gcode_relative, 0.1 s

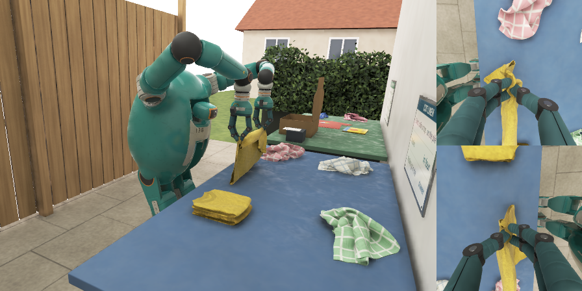R 366 -102 1021, 0 0 -100, -100 0 0, 0, tips 0 -7 146, 12 6 147, -12 6 147. L 367 174 1018, 1 1 -100, 100 -1 1, 0, tips 0 9 146, 12 -3 148, -12 -4 146. Base. Camera 794 -1176 1290, -42 87 -26, 89 45 4

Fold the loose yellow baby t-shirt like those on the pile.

T1 G91 G1 X10.2 Y0.7 Z-10.8 A0.0 B0.0 C0.0 S0.5
T2 G91 G1 X9.8 Y-0.1 Z-10.9
